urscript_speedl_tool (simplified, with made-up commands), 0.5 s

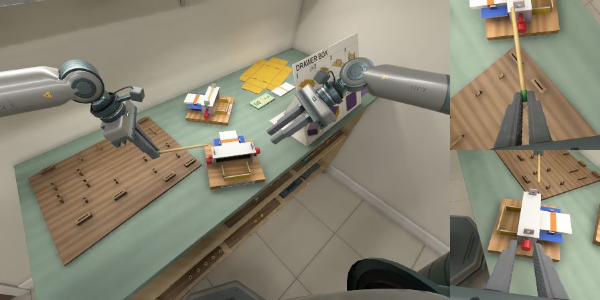R 151 448 445, -70 71 -12, -17 0 99, 28. L -214 468 393, 30 95 7, 22 0 -98, 9. Base. Camera 578, 0 76 65, 100 0 0

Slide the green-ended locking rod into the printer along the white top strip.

right: speedl(in_tool([0.000, 0.000, 0.000, 0.00, 0.00, 0.00]), a=5)
right: rq_move(200)
left: speedl(in_tool([-0.008, 0.000, 0.029, 0.00, 0.00, 0.00]), a=5)
left: rq_move(255)
set_base([0.000, 0.000, 0.000])
